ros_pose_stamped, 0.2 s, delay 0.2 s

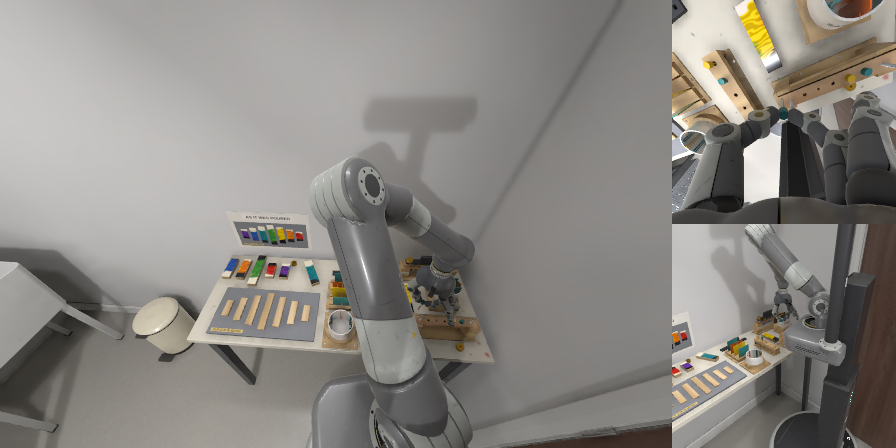R 382 -215 191, 0 0 -100, -61 -79 -1, 9, tips 0 -18 175, 30 102 174, 0 14 177, -30 98 176. Base. Camera 23 146 923, 73 -10 -67, -13 -99 0
pose: {position: {x: 0.3818, y: -0.2153, z: 0.1913}, orientation: {x: -0.946, y: 0.323, z: -0.001, w: 0.003}}
gripper: {position: 0.0088}
thumb: {thumb_x: 0.0000, thumb_y: -0.0177, thumb_z: 0.1754}
index: {index_x: 0.0303, index_y: 0.1016, index_z: 0.1742}
middle: {middle_x: 0.0000, middle_y: 0.0144, middle_z: 0.1775}
ring: {ring_x: -0.0303, ring_y: 0.0980, ring_z: 0.1755}
base: {forward: 0.0000, left: 0.0000, turn_left: 0.000}

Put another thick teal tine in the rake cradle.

pose: {position: {x: 0.3429, y: -0.2944, z: 0.1923}, orientation: {x: -0.840, y: 0.543, z: 0.000, w: -0.001}}
gripper: {position: 0.0000}
thumb: {thumb_x: 0.0000, thumb_y: -0.0117, thumb_z: 0.1734}
index: {index_x: 0.0303, index_y: 0.1075, index_z: 0.1700}
middle: {middle_x: 0.0000, middle_y: 0.0046, middle_z: 0.1739}
ring: {ring_x: -0.0303, ring_y: 0.0978, ring_z: 0.1757}
base: {forward: -0.0001, left: 0.0000, turn_left: 0.000}
